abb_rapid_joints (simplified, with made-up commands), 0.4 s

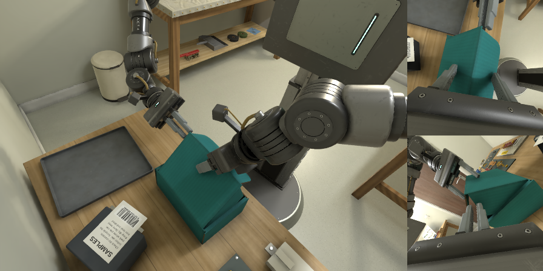R joints 79 49 -122 99 20 35 -69, 513 -137 993, 8 99 -14, 73 -16 -66, 10. L joints 102 15 -113 96 -39 14 -103, 531 -16 1008, -2 -50 -87, -99 14 -6, 76. Torso joints 780. Base. Camera 815 157 1468, -52 -40 -75, -68 73 8
T_ROB_R: MoveAbsJ [78.8,49.5,-121.9,98.5,19.8,34.8,-69.4], v10, fine, tool0;
T_ROB_R: g_MoveTo 9.6;
T_ROB_L: MoveAbsJ [101.7,15.2,-112.7,95.8,-39.1,14.0,-102.9], v10, fine, tool0;
T_ROB_L: g_MoveTo 76.4;
Set_torso [780.3];
Set_base [0.0,0.0,0.0];

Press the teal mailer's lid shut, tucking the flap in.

T_ROB_R: MoveAbsJ [93.8,38.9,-126.5,86.0,-3.0,38.4,-82.6], v200, fine, tool0;
T_ROB_R: g_MoveTo 8.7;
T_ROB_L: MoveAbsJ [101.5,14.9,-112.8,95.5,-38.9,13.8,-103.0], v10, fine, tool0;
T_ROB_L: g_MoveTo 75.8;
Set_torso [782.4];
